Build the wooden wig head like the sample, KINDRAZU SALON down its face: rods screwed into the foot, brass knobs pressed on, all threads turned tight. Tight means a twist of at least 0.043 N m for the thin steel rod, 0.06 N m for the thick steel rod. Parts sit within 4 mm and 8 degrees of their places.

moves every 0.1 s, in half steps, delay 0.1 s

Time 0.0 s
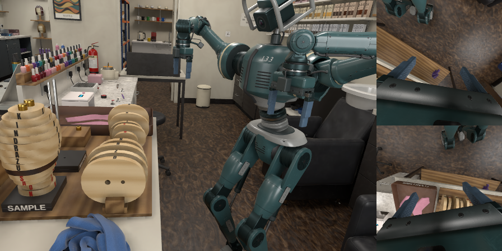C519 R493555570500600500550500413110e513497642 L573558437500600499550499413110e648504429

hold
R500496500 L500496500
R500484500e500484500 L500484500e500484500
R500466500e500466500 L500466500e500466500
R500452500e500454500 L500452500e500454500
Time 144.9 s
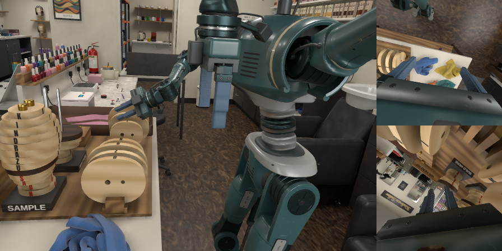C519 R439582501412547500533564431025e510533573 L510535362499600499513500401110e576481327

R575496595435516508500
R573502593437516507500
R567508585441516508500
R552516568448514506500
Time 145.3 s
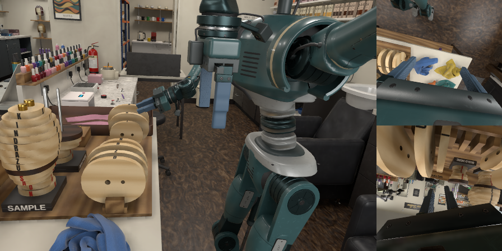C519 R455582520409540491522527406025e534521586 L510535362499600499513499401110e576481327

R537522547458510506500
R519524527471506504500
R507522511483504501500
R500512503
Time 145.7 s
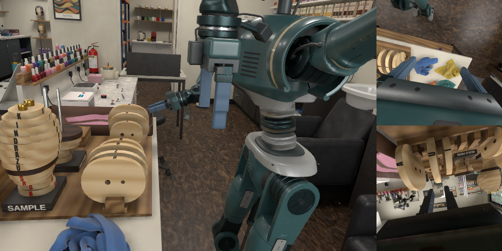C519 R462587529407535486515501401025e538518587 L510535362499600499513499401110e576481327

R500504500497502500500
hold
hold
R498512499
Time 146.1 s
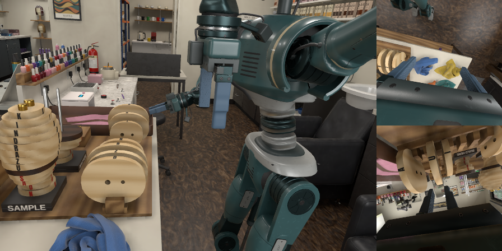C519 R462588529407534487514500401025e538518587 L510535362499600499513499401110e576481327

R496524499
R488538498
R479544498
R465538494
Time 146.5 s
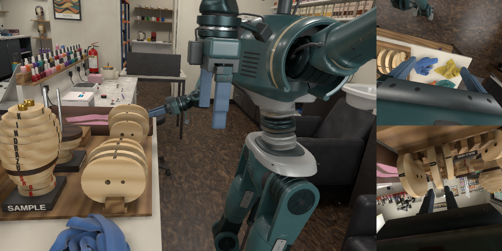C519 R460593529407534487514500401025e534524585 L510535362499600499513499401110e576481327

R457524495
R463514495
R477508496
R488504498
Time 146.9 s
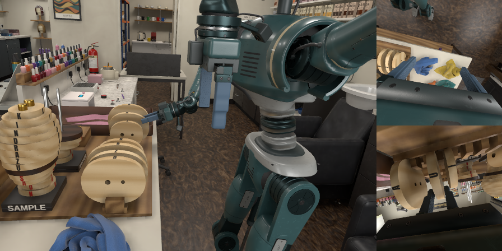C519 R453598528407534487514500401025e530528583 L510535362499600499513499401110e576481327

hold
R500500500
R502500501500500500474
hold
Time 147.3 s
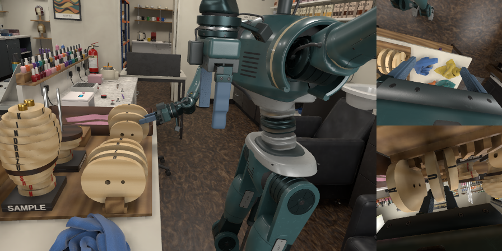C519 R452599527407534487514500401025e529528583 L510535362499600499513499401110e576481327

R500500500
R500500500
hold
hold
R500490500
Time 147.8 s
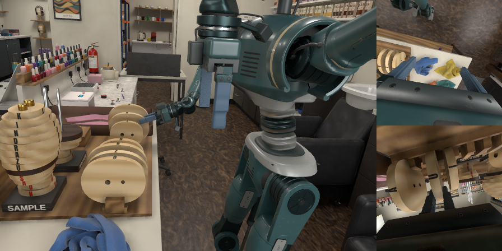C519 R452599527407534487514500401017e529528583 L510535362499600499513499401110e576481327

R500474500
R500446500
R500424500
R498402499500500503500
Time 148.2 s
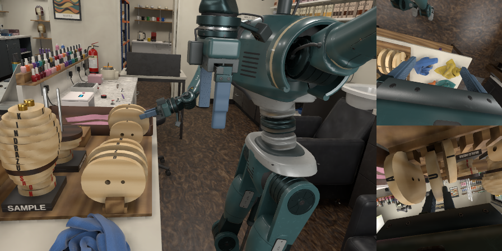C519 R452589528407535487514500401017e533522585 L510535362499600499513499401110e576481327

R500390497
R497390495505500504500
R491398489510500503500
R480416478522500505500
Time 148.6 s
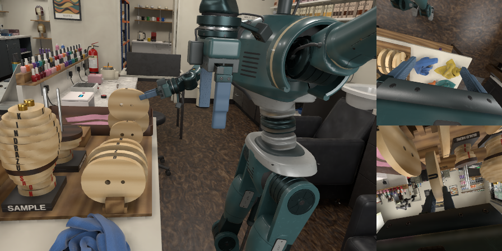C519 R451567527407535488514503401017e541513587 L510535362499600499513499401110e576481327

R469434466535500506500
R460458451547500506500
R450470442558500509500e395564466
R446478436563500509500e381562452
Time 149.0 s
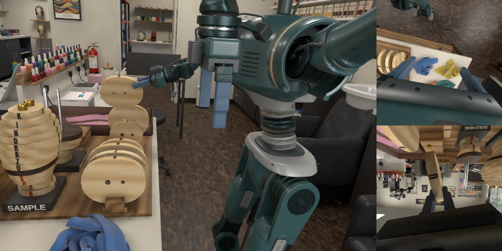C519 R443557517405532499512535407017e527522584 L510535362499600499513499401110e576481327

R446476436563498509500e386546440
R446478436563500509500
R446474436563500509500
R448476435562500508500
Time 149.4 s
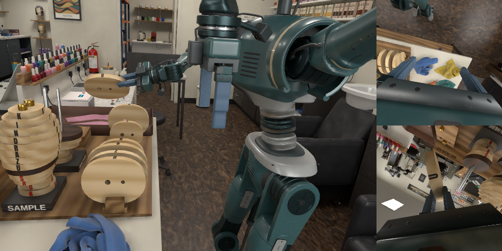C519 R431552504403523512509573433017e504530569 L510535362499600499513499401110e576481327

R448474435562500508500
R445476435562500508500
R443480434556498508500e438492424
R442488435547498506500e447488426
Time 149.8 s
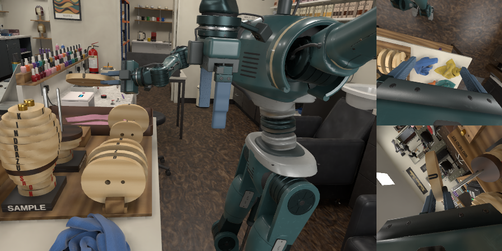C519 R418547488402509520503596474017e489531552 L510535362499600499513499401110e576481327

R441494437537500505500e454492424
R438504440527500505500
R435512440521500502500
R442512445517498501500
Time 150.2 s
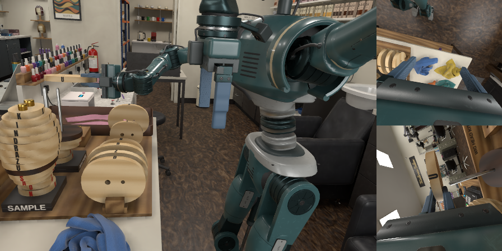C519 R407548477402503521501600492017e481531536 L510535362499600499513499401110e576481327

R451510453514498502500
R466508469509500502500
R479506482504500501500
R491504492
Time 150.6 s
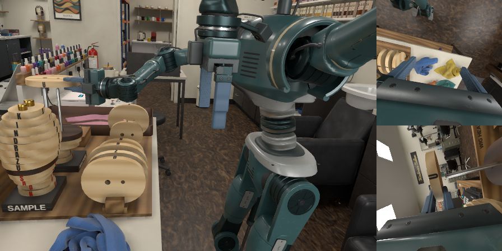C519 R399549469402500521500600500017e478532527 L510535362499600499513499401110e576481327

hold
hold
R500498503502500501500
hold
R500498500
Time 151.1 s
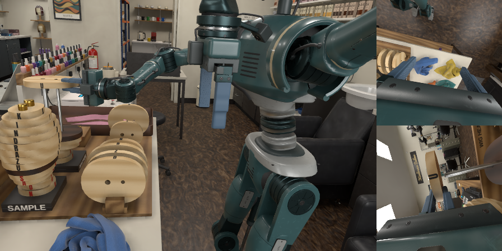C519 R399550469402500521500600500017e478532527 L510535362499600499513499401110e576481327

R501500498
R502504501
R500508503
R500510503
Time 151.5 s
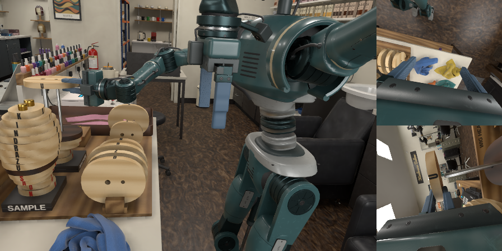C519 R399551469402500521500600500017e478533527 L510535362499600499513499401110e576481327

R502508501
R500508500
R500510500
R500510500e500500497
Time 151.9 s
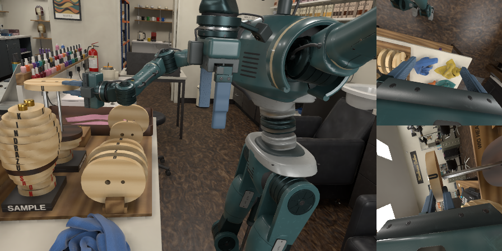C519 R399553470402500521500600500017e478534526 L510535362499600499513499401110e576481327

R500510500e500500497
R500508500e500500497
R502510501
hold
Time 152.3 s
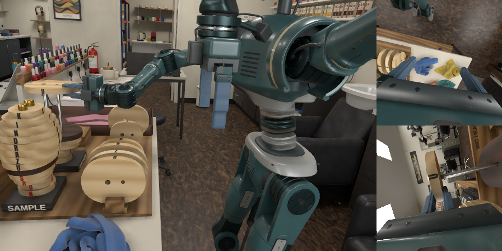C519 R399555470402500521500600500017e478534526 L510535362499600499513499401110e576481327

R500502500
hold
hold
R500506500
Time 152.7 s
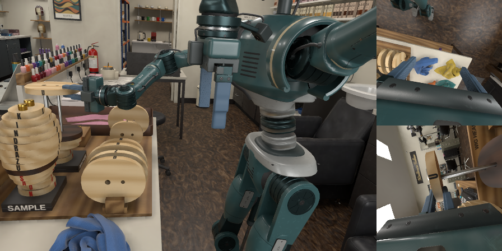C519 R399555470402500521500600500017e478534526 L510535362499600499513499401110e576481327

R500516500500500500514
R500530500
R500542500
R501564498
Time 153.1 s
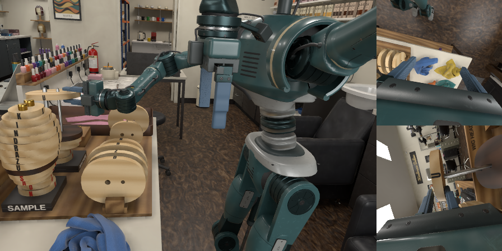C519 R399561470402500521500600500031e479537525 L510535362499600499513499401110e576481327

R503580500500500497500
R504590501497500485500e509528486
R506588500493500471500
R507570498490500460500
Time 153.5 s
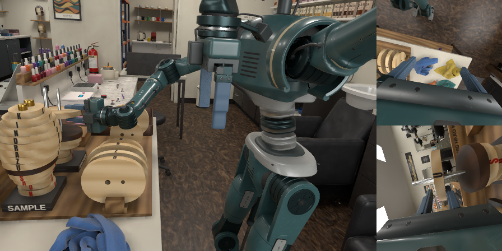C519 R399579470403511521511599498031e481543522 L510535362499600499513499401110e576481327

R513556498489500454500
R513532498491500458500
R512516495493498468500
R518504494496498481500
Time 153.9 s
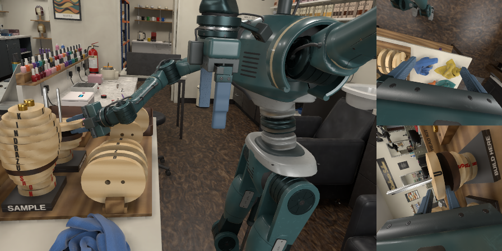C519 R402587469410539519538592492031e481543524 L510535362499600499513499401110e576481327

R525500495498500493500
R525500495
R519500496e499498502
R511500499
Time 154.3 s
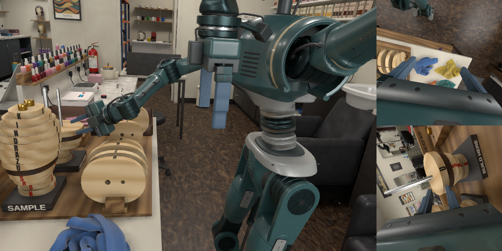C519 R407587468411542519541591491031e481542525 L510535362499600499513499401110e576481327

hold
R500500500
hold
R501498498
R514488496
R528474492497500500494
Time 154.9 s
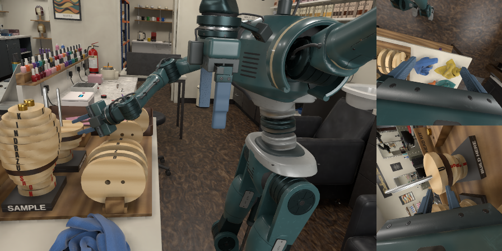C519 R407586468411542519541591491031e481542526 L510535362499600499513499401110e576481327

R552460481489504501500
R574454468477506502500
R590466456462508505500
R594482448448512506500e512532492
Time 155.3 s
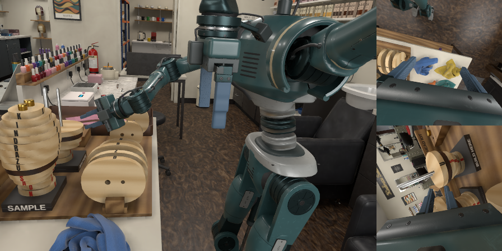C519 R420578463411543516540589480025e482543527 L510535362499600499513499401110e576481327

R594494441440514506500e516542482
R596496437435514505500
R598500437434514507500
R598498437434516507500
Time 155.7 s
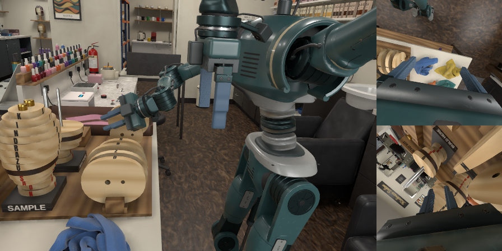C519 R440576451411545505533572440025e486554523 L510535362499600499513499401110e576481327

R598498437434516507500
R597496438435514505500e539556451
R593502440437514507500e543552452
R583508445440514506500e549550455
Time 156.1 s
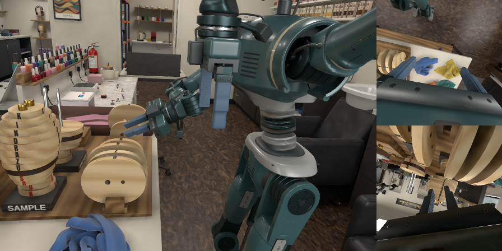C519 R461576438409541494523537410025e495566513 L510535362499600499513499401110e576481327

R562520458448512506500e547544469
R539528470459508505500
R517530483473504504500
R504524493486502501500
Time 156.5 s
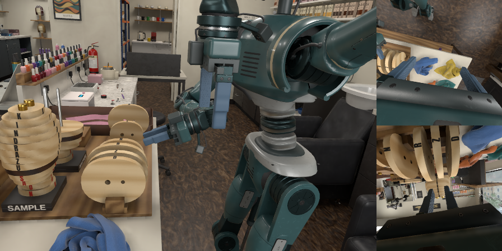C519 R472581430407534487514502401025e503574508 L510535362499600499513499401110e576481327

R498514499
hold
R500500500500500500500
hold
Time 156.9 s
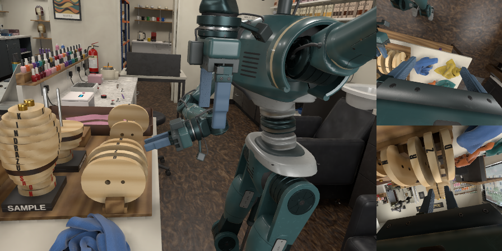C519 R472582430407534487514500401025e504574509 L510535362499600499513499401110e576481327

R500502500
R498512499
R497524500
R487536500
R477544499
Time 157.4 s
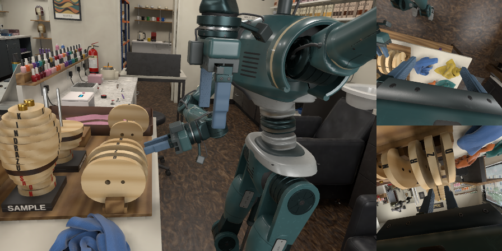C519 R471587429407534487514500401025e505575510 L510535362499600499513499401110e576481327

R464538496e493496505
R457526495e487490502
R463514495e489492501
R476508498e494496500
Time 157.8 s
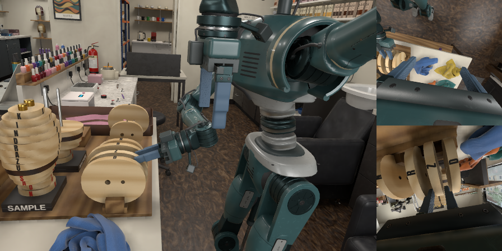C519 R463593428407534487514500401025e504574510 L510535362499600499513499401110e576481327

R488504498e497498500
Re499498502
hold
R502500501500500500474
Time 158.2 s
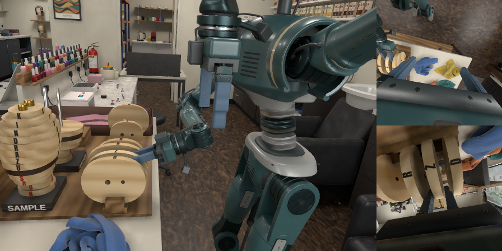C519 R462593428407534487514500401025e503574510 L510535362499600499513499401110e576481327

hold
hold
hold
hold
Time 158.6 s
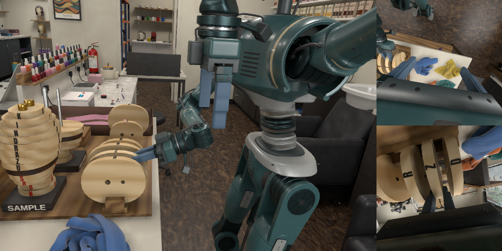C519 R462593428407534487514500401017e503574510 L510535362499600499513499401110e576481327

hold
R500488500
R500472500
R498442499
R500418497499500502500e477482491
R501398498e470474485
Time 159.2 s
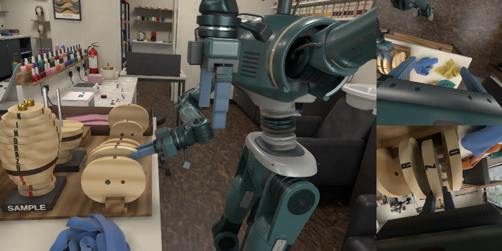C519 R462585428407535487514500401017e501572509 L510535362499600499513499401110e576481327

R500386500e468470478
R497382500502500501500e467466474
R493390502506500502500e466462472
R478408510519500506500e463456479
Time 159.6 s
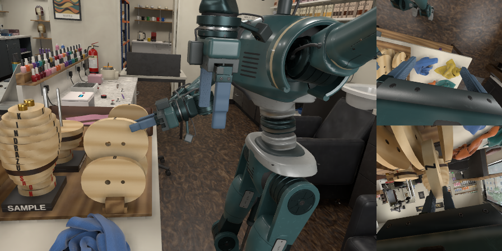C519 R462562428407535487514501401017e494565504 L510535362499600499513499401110e576481327

R465430517532500506500e461452490
R447454529546500508500e459448505
R436470532558500509500e461444515
R429480537562500510500e463442521
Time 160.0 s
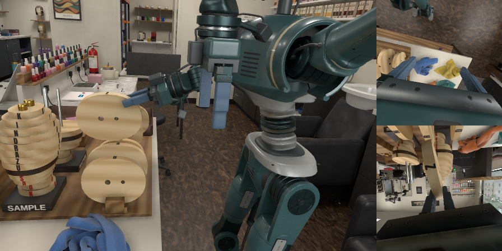C519 R453549433406533496513528405017e486554504 L510535362499600499513499401110e576481327

R428482536565500510500
R429482537566500509500
R429480537566500509500
R431480536566500509500
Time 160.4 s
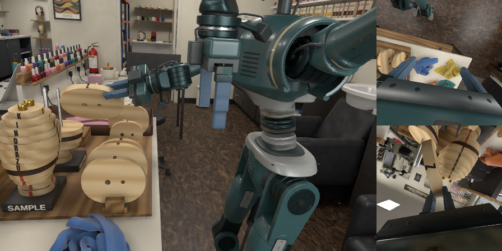C519 R438546440404525510510569428017e480543509 L510535362499600499513499401110e576481327

R429480534565500510500e479444519
R428484536560500509500e483448520
R429488537556500508500e488456524
R430498543546500505500
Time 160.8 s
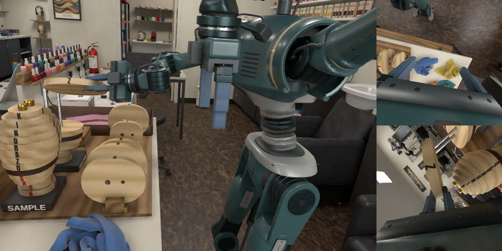C519 R423542447402511519504594466017e476532513 L510535362499600499513499401110e576481327

R429508547537500505500
R428520551527500505500
R430526551520500504500
R436526548516500503500
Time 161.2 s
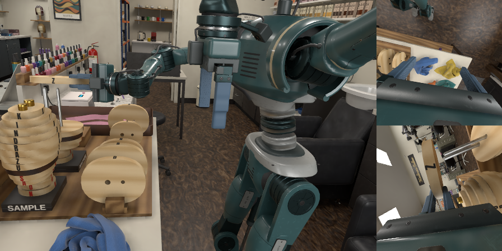C519 R407545457402503521501600490017e476530519 L510535362499600499513499401110e576481327

R447522541514500502500
R463516529510500501500
R477510517506500502500e500494506
R491504508
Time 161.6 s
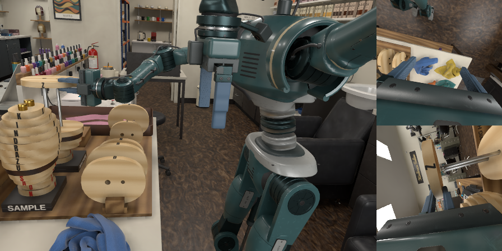C519 R397549465402501521500600499017e477530522 L510535362499600499513499401110e576481327

hold
hold
R501498498
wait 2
R500498500502500501500
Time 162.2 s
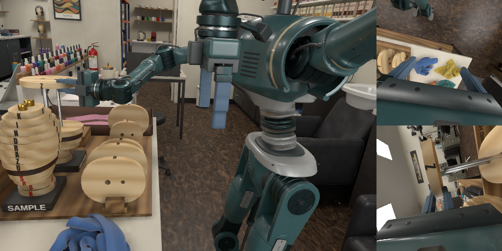C519 R396550465402500521500600500017e476530522 L510535362499600499513499401110e576481327

R500500500
R500502500502502501500
R502506501
R502508501
R502510501
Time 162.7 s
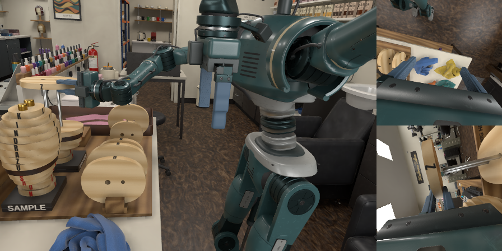C519 R396551466402500522500600500017e477530521 L510535362499600499513499401110e576481327

R500510500
R500510500
R500508500
R500508500
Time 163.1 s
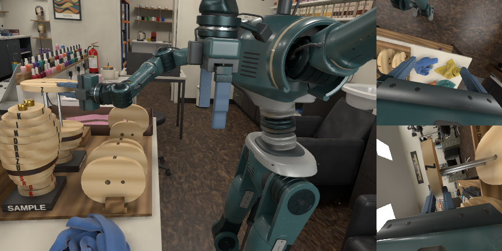C519 R396553466402500522500600500017e477532521 L510535362499600499513499401110e576481327

R500510500
R500510500
hold
hold
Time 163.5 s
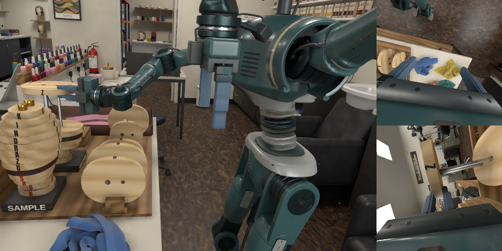C519 R396555466402500522500600500017e477533521 L510535362499600499513499401110e576481327

hold
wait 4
R501506498
R501518498500500500510
R500536500
